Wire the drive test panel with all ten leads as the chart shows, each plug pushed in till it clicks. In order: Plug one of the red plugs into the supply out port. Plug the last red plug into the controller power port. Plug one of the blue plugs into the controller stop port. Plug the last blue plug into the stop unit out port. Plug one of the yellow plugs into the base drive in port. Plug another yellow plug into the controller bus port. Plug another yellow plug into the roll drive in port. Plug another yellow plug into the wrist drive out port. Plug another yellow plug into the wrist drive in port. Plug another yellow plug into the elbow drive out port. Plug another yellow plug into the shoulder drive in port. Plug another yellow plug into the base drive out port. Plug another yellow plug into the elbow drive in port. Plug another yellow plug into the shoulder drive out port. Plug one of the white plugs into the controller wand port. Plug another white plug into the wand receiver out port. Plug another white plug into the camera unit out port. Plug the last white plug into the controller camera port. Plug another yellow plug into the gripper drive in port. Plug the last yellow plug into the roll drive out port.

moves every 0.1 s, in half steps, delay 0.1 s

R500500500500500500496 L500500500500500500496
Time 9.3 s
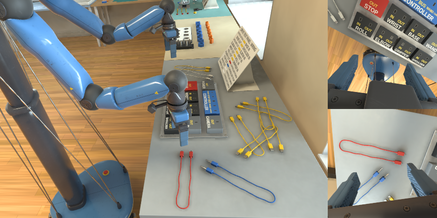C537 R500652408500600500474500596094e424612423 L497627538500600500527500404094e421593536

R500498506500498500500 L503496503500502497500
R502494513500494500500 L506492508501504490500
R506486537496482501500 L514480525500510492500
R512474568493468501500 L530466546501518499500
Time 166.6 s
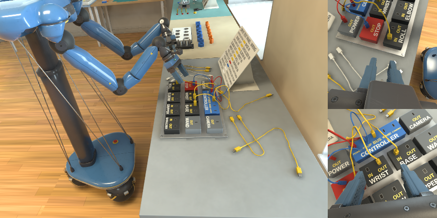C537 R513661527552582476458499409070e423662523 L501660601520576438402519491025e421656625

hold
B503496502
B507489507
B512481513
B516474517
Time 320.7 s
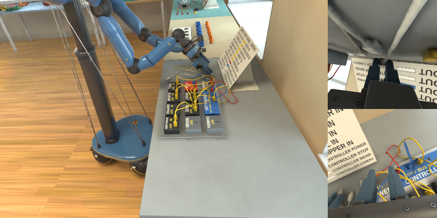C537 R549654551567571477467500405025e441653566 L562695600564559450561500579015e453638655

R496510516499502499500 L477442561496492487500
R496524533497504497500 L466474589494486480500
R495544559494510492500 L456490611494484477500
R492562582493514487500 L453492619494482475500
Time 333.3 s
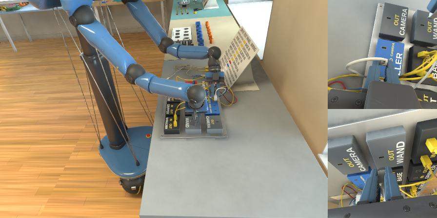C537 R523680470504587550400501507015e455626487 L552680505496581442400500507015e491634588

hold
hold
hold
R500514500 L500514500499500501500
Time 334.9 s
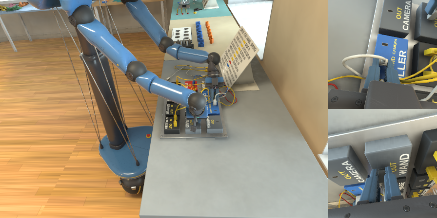C537 R523689470504586551400500507015e457622485 L552688505496580441400500507015e491634588

R500520497 L500524500
R500524497499500504500 L500528500506500503500
hold
hold
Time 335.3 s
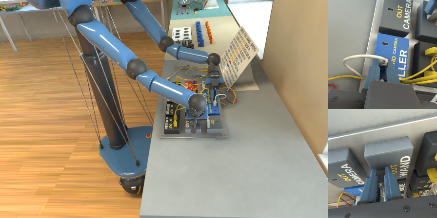C537 R523690470503586551400499507015e459619484 L552689505495581441400499507015e492633587

hold
hold
hold
hold
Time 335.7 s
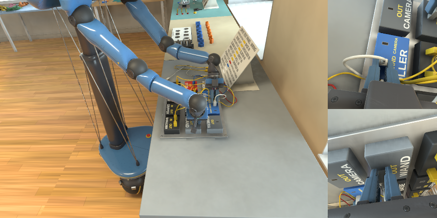C537 R523690470503586551400499507015e459619484 L552689505495581441400499507015e492632587

R500506497 L500508500
R500498497497500503510 L500498500503500503510
R500496497497500503507 L500496500501500501507
R500496497499500501500
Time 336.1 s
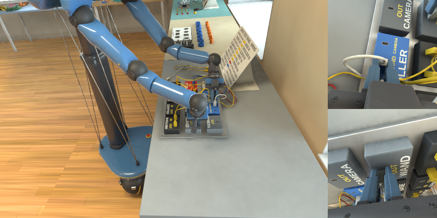C537 R523690470502586551400498507015e458620485 L552689505494582442400498507015e492633587

hold
hold
hold
hold
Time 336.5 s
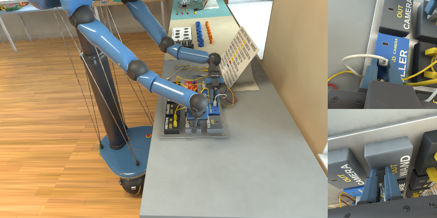C537 R523690470501586551400498507015e459620485 L552689505495582442400499507022e492633587

hold
hold
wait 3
R500500503
hold
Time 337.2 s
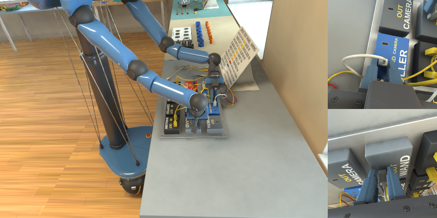C537 R523690470501586551400498507022e459620484 L552689505495582442400499507022e492633587

R499500501
hold
hold
R499486493 L499494504
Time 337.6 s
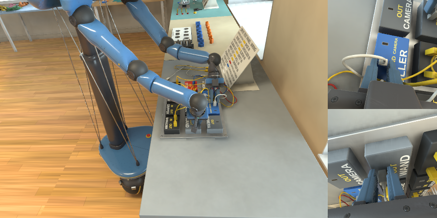C537 R523690470501586551400498507022e458620485 L552689505495582442400499507022e492633587

R500468486 L499484510
R500446477 L502464524
R498428476 L503442537
R498426484 L502426547503506494500
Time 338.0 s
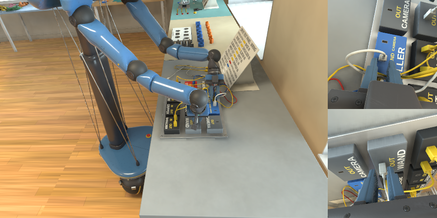C537 R523681466502586551400498507022e458620484 L552683509495582442400499507022e491635589

R497436494 L501420551503514486500
R499462499 L498430545505524474500
L492446534508536463500
R500498503500500500500 L487466519509544456500
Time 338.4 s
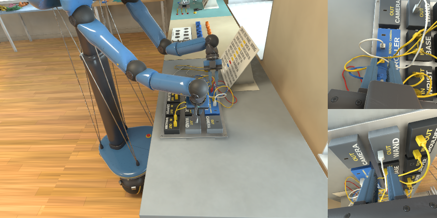C537 R523670465502586550400498507022e458619483 L552667519500584445403513521022e489639594

R500494503499502496503 L487482507511546455538
R500478508494508486500 L489490503511540463500
R500462514490514476500 L492492503510530470500
R499456518488516475500 L492494503508526474500
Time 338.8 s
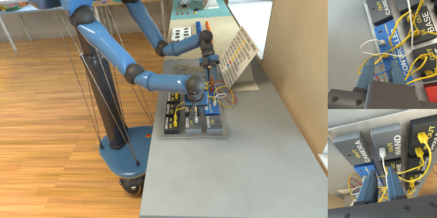C537 R523665466513588546401508513022e452628486 L550663521511586451425540553046e484642594

R497456520490514476500 L489494503510530470500
R499460518493510479500 L489494503514540463500
R502470513494508486500 L489492503516546457500
R501486507 L487492504518546456500
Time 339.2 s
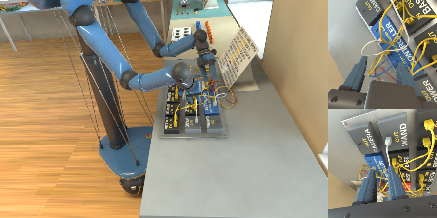C537 R523657470529588538405523520025e447635491 L547662522519587454451549572060e481644595

R500496503 L487492504521546456500
L486492503522546457500
L486492503525546457500
L487492504525546457500
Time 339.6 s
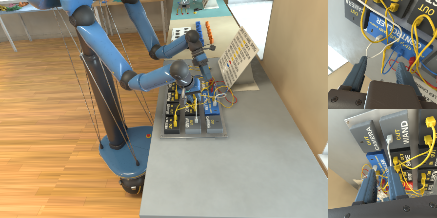C537 R523656470531587538405524520025e446636492 L545660522532585458497545589060e475647595

L486492503526544459500
L487492504528542460500
L489492503526542462500
L489494503525536466500
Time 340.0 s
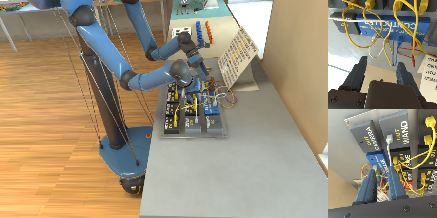C537 R523656470531587538405524520025e446636492 L542658523545581462539520590060e469649597

L492494503520526474500
L494496500511516486500
L497498500504508493500
L499500501503502497500
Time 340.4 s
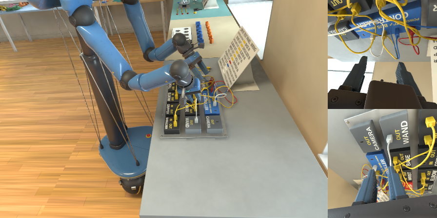C537 R523656470531587538405524520025e446636492 L540657524552577463556501583060e465651598

hold
hold
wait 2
R500500497
hold
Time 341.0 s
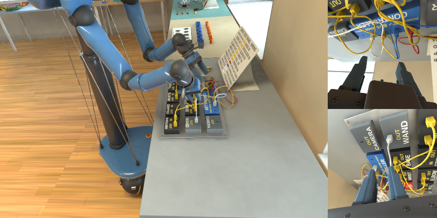C537 R523656470531587538405524520025e446636492 L540657524553577464557500582060e464651599

hold
hold
B499502502
L500498500 B496508508
R500498503 B490516517
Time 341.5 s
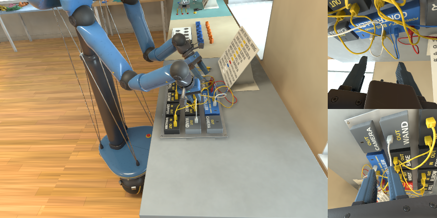C537 R523656470531587538405524520025e446636492 L540657524553577464556500583060e464651599

B485525527
B480532535
B477538541
B474542545
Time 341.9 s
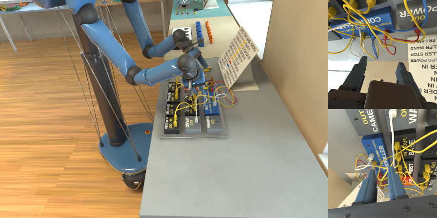C537 R532656496527587541404524511025e454636514 L543657552556577469548500588060e460651623

B473543547
B473542547
B475540545
B478536540
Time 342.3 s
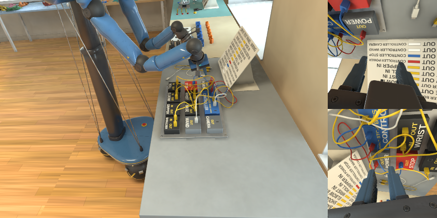C537 R539656534521587543403524499025e458636537 L543657590559577476537500593060e453651646

B481530534
B486523526
B491515517
hold
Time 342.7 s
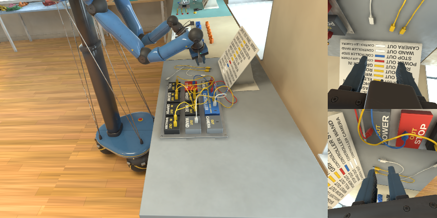C537 R540656565517588545404524488025e461636560 L539657622562577482527501596060e444651667

hold
hold
hold
hold
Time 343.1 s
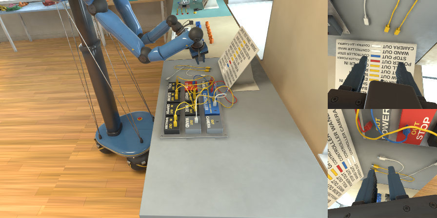C537 R541656567516587546404524487025e461636562 L539657623562577484526500597060e442651669

hold
hold
hold
hold
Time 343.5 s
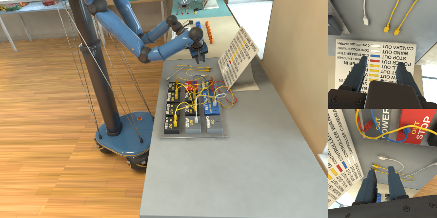C537 R541656568516587546404525487025e461636562 L539657624562577483526500597060e443651669

L501506499500500500465
L504518501
L509544503497500500500
L514570503496500501500
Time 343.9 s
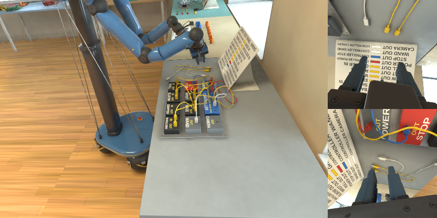C537 R541656567516587546404524487025e461636562 L539659624562577483526500597060e442651669

L521594504494500500500
L524606501493500501500
L521600501493500501500
L517582503
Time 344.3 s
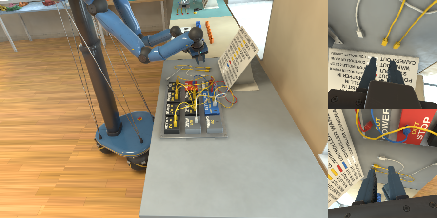C537 R541656567516587546404525487025e461636562 L544679624561577481526504597025e440653672

L509552503497500500500
L504524501
hold
L500500500
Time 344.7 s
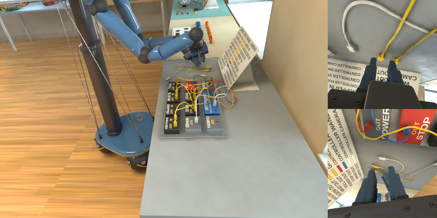C537 R541656567516587546404524487025e461636562 L546692625560577479526507596025e440653673

hold
L500500500
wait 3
L499498501
hold
hold
L500500500
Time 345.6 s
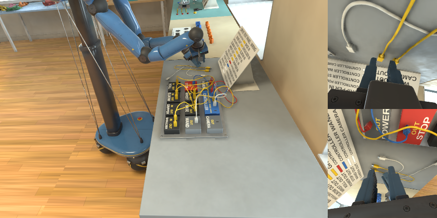C537 R541656567516587546404524487025e461636562 L546692625560577479526507596025e440653673

hold
L504500499500502500500
L511502497501502499500
L524508493504504499500
L541516487506508497500
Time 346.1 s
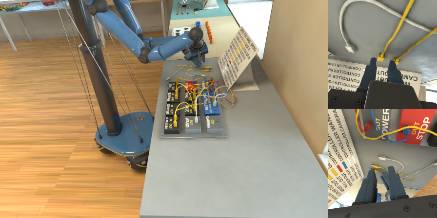C537 R541656567516587546404525487025e461636562 L548692624560577479527506596025e441652673

L549520484507508496500
L542524485506508497500
L527524490504506499500
L513520496
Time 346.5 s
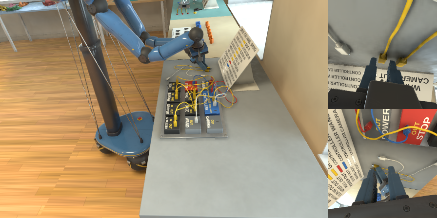C537 R541656567516587546404524487025e461636562 L558697621561577478533501595025e449648669

L501512499
hold
L500500500
L500500500500500500475
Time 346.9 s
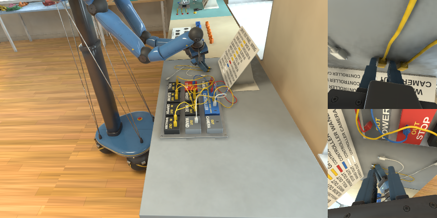C537 R541656567516587546404525487025e461636562 L559700621561576479533500594025e451647668

hold
hold
hold
hold
hold
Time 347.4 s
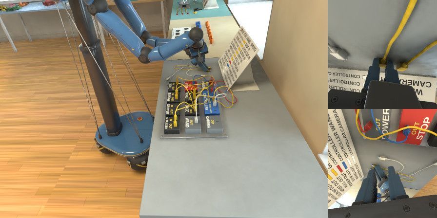C537 R541656567516587546404524487025e461636562 L559700621561577479533500594015e451647668

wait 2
L493474493496498487500
L486448483491498475500
L473440471491502472500
L460440458491506475500
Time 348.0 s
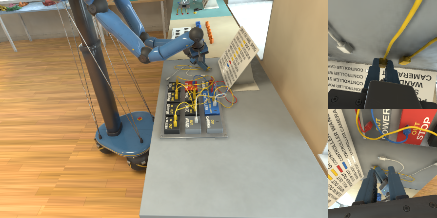C537 R541656567516587546404524487025e461636562 L557694619568570477532500595015e446650669

L443444441493512479500
L424452426494518483500
L406470425497520492500
L395490430501520501500
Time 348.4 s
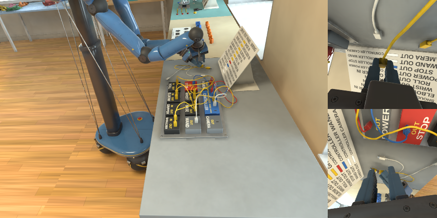C537 R541656567516587546404524487025e461636562 L542681604575556465542500591015e432655672

L389518447506520514500
L394544466512516523500
L419558480516510527500
L448562491516506527500
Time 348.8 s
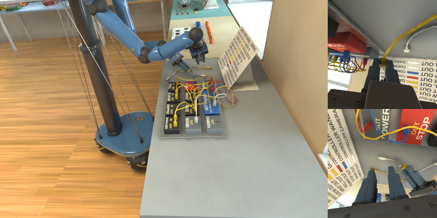C537 R541656567516587546404524487025e461636562 L521685595566564460552500585015e425656674

L473556496512504520500
L490544499506502511500
L497530500503500506500
L499518501
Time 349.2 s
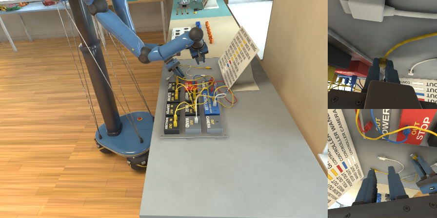C537 R541656567516587546404524487025e461636562 L513697594554576464555500583015e426656672

L499508501
hold
hold
L500500500500500500510
L500500500500500500507
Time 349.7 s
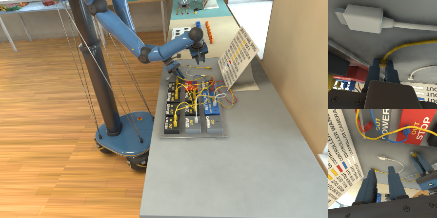C537 R541656567516587546404524487025e461636562 L513700594554576465555500584015e426656672

hold
hold
hold
hold
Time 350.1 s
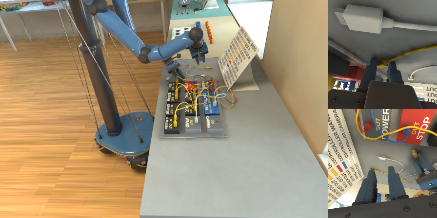C537 R541656567516587546404524487025e461636562 L513700594554576465555500584022e426656672

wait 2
R500500500500500497500 L500498500500500500512
R500500500500502497500
L499490501
L499474501
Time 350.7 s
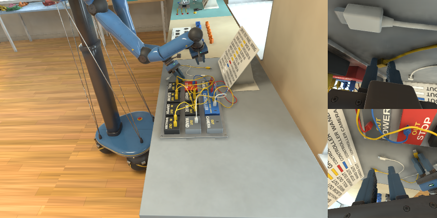C537 R541656567518587546404526488025e460636562 L513700594554576465555500584022e426656672

L499440501499498501500
R499498501 L499414504496492504500
L499428516487480513500
L497456525480468523500
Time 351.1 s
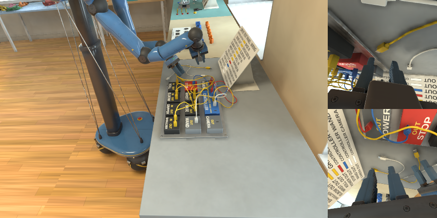C537 R541656567518587546404526488025e460636562 L513687594554577465553502585034e427656672

R500500500 L498472534473458530500
L496476538468450536500
R499498501497500497500 L493480541466446537500
R496494501493498493500 L495480542469446537500
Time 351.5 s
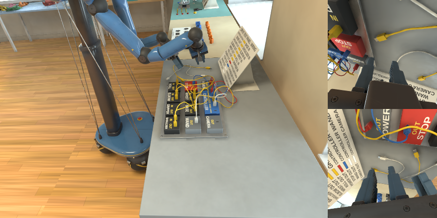C537 R541656567518587546404526488025e460636562 L513680601547581465521528594034e428656673

R486490503483496486500 L495482542471446536500
R479486504473492479500 L495482540471446536500
R475482509463486475500 L495482540472446537500
R472482514457480475500 L495480540472446537500
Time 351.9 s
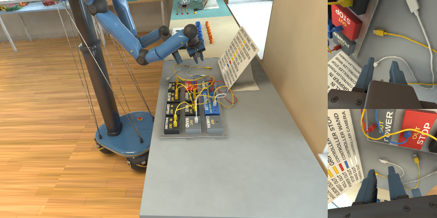C537 R537654568527591532409535478025e454642567 L511675612537585463465550579034e429656676

R469488523454474478500 L495482537472444537500
R471496530453472479500 L495484537475444537500
R474506538452470475500 L495486537476446538500
R474514550450468471500 L495484537476446538500
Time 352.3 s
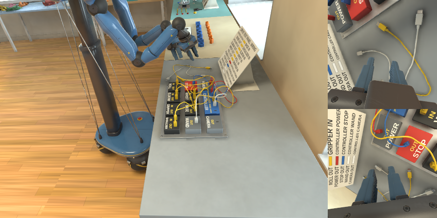C537 R532651573538592509421538452025e447647575 L510672619530587460428548550034e430656677

R472522560450466468500 L493486535476446538500
R472530568450464465500 L493486533476446538500
R475540577449460464500 L493488533478446540500
R481552582449460464500 L495488531481448540500
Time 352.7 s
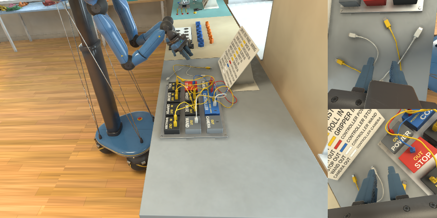C537 R526656586560579488446529421025e426655583 L509668627522586455404528506034e431656679

R497572578454462467500 L496490530481448540500
R513588566460466469500 L495492528479448541500
R532594545473476479500 L495494528481448543500
R544592521486486489500 L496494527482450541500
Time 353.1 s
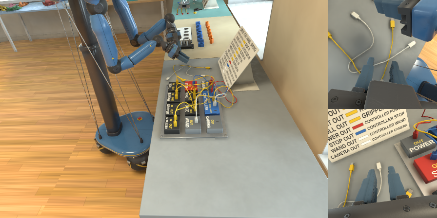C537 R525671602582555483476505403025e406658581 L508666634515585449407495465034e432656682

R548580502 L495494526484450543500
R541564492 L493496524484450543500
R527540493 L493496524484452543500
R514520494 L493496524482454544500
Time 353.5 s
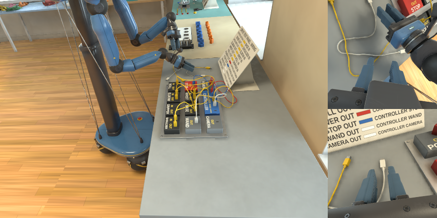C537 R534688605585550485483499401025e411658582 L507665640509581442434462436034e432656684

R506508497 L493496521484454545500
L492498520485454544500
L493500518485456544500
L493502518485458547500
